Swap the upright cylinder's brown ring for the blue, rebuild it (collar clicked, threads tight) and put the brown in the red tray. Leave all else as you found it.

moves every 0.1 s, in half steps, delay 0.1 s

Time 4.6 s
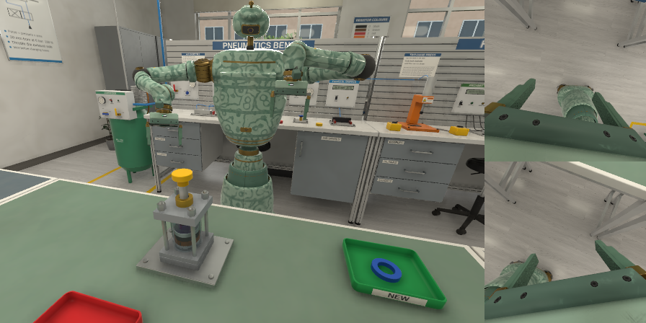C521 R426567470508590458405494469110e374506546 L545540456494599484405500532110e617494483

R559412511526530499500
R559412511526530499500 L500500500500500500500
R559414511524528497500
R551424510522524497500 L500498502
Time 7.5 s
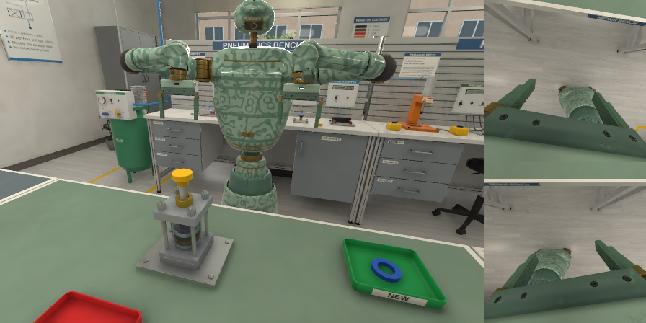C521 R445541448499598482400499501110e386492497 L547541429494599484406500535110e620495453

B526507498
B527508497
B527509497
B527509497
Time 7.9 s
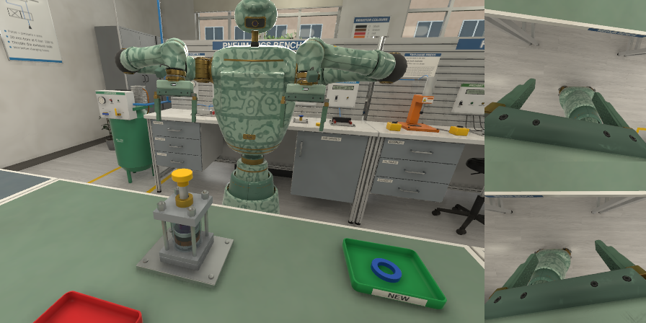C521 R445541437499598482400500501110e386492487 L547541417494599484407500536110e621495440

B527508497
B528508497
B528509497
B528509497
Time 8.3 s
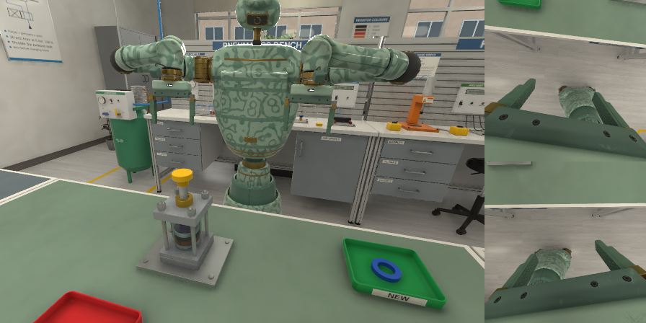C521 R446541425499598482400500502110e387492475 L548541404494599484407500537110e621495426

B528509497
B528509497
B528508497
B528508497
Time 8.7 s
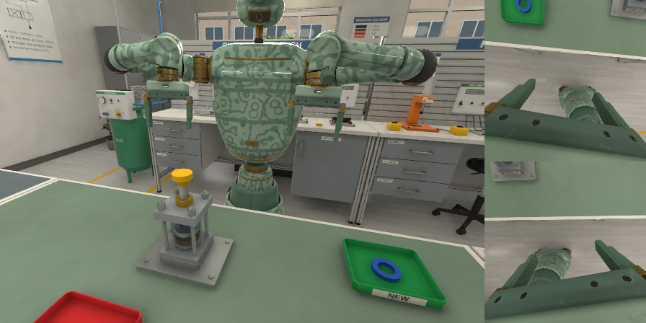C521 R446541413499598482400500503110e388492464 L548541391494599484407500537110e622495413

B527508498
B526508498
B526508497
B525508497
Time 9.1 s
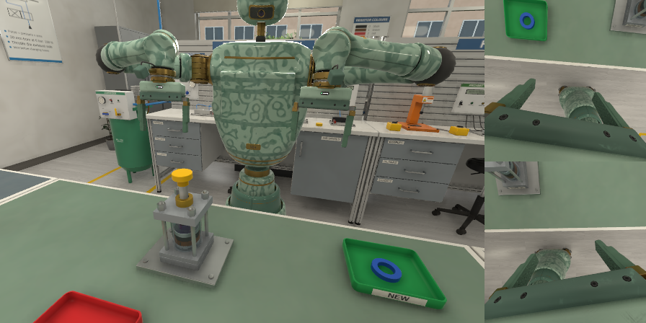C521 R447541401499598482400499504110e389492453 L548541378493599484408500538110e622495400

B524508497
B524507498
B523507498
B522507498
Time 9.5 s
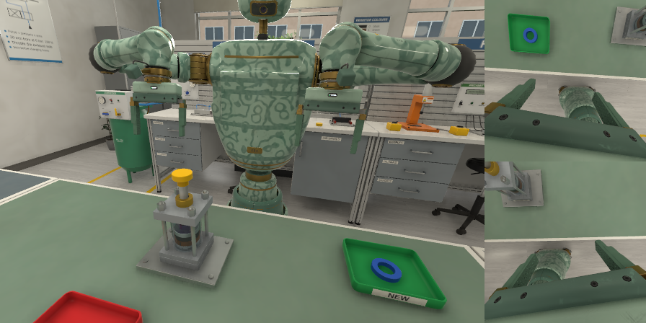C521 R447541391499598482400499505110e389492443 L548541367493599484408500539110e622495388

B520507497
B519506498
B518505498
B517505498
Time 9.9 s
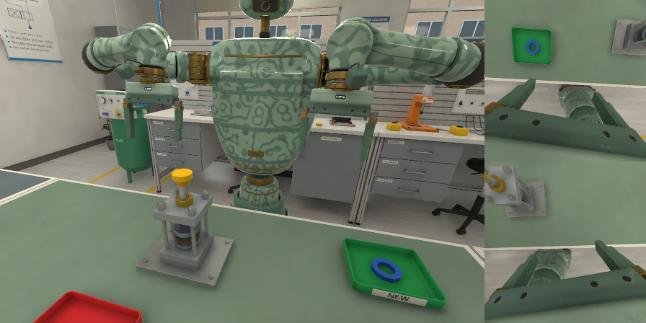C521 R447541382499598482400499505110e390492435 L548541358493599484408500539110e622495379

B515505498
B514504499
B513504499
B511504499
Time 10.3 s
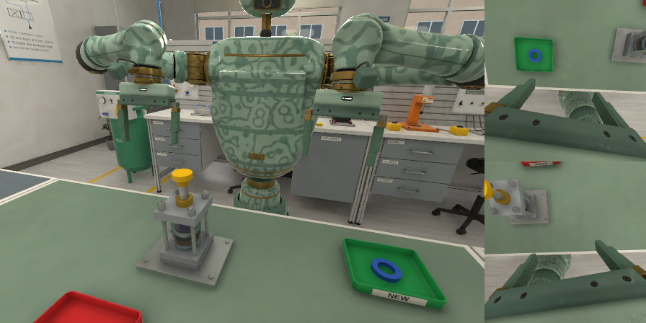C521 R447541376498598482400499506110e390492429 L548541351493599484408500540110e622495372

B509503499
B508502499
B506502499
B505501499
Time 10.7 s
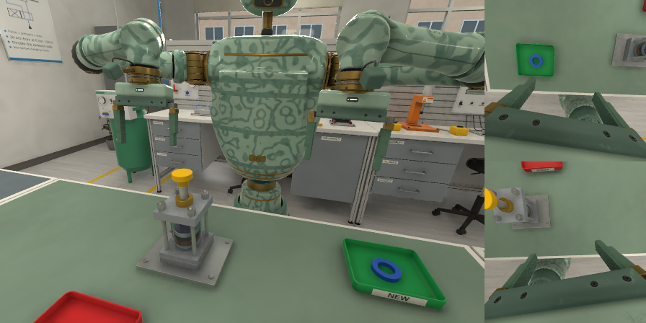C521 R447541372498598482400499506110e390492426 L548541347493599484408500540110e622495368

hold
B501501500
hold
hold
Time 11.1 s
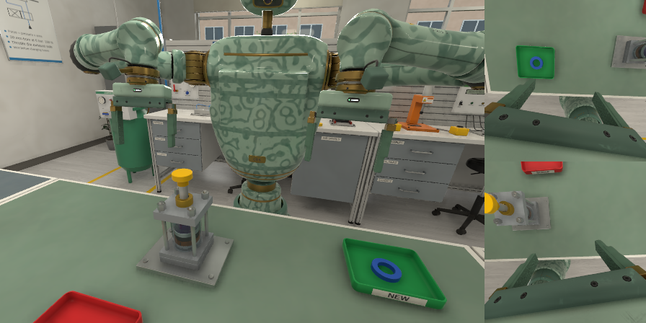C521 R447541371498598482400500506110e390492425 L548541346493599484408500540110e622495367

hold
hold
hold
hold
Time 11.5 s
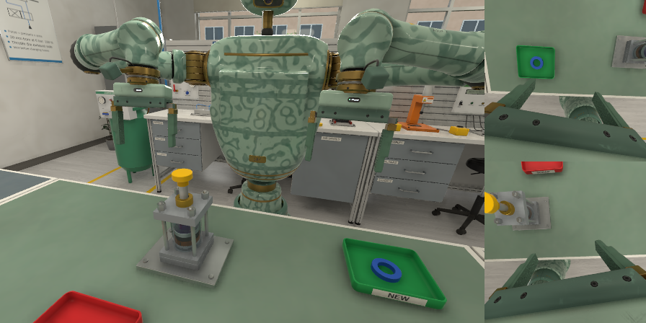C521 R447541371498598482400500506110e390492425 L548541346493599484408500540110e622495367

R509498490502500500460 L490502500494502502460
R521496477504500498460 L476504501488502507460
R538494458506500498460 L460508500481504511460
R551494443508500500482 L446512501473506515470
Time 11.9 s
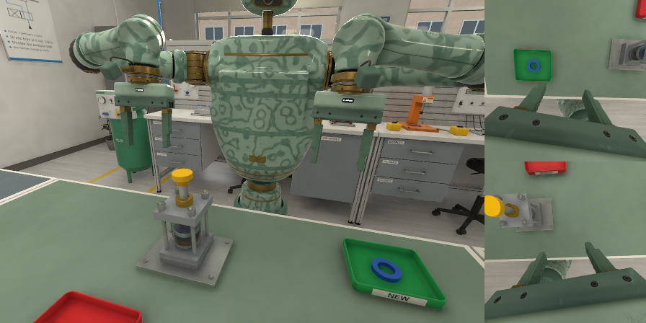C521 R451540366499599485400500506065e394491418 L543542345489596476409500542056e620496366

R557494435510500500500 L438514501467508516500
R559492431510500500500 L436512501467508518500
R561490431510500500500 L432510499467508520500
R561490433508500500500 L432510497467508520500
